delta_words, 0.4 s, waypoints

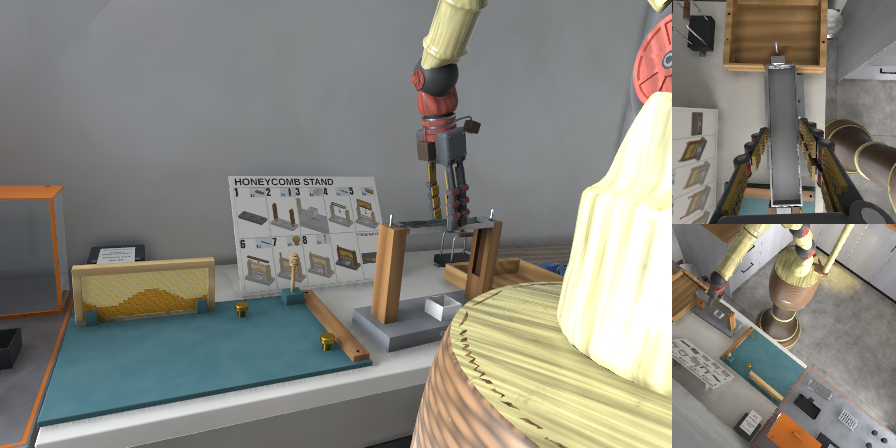R 242 178 880, 23 96 13, 47 1 -88, 49. Base. Camera 1272, 2 24 97, 100 -7 0

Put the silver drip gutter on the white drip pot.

R left 1 down 66 close 9 B500500500
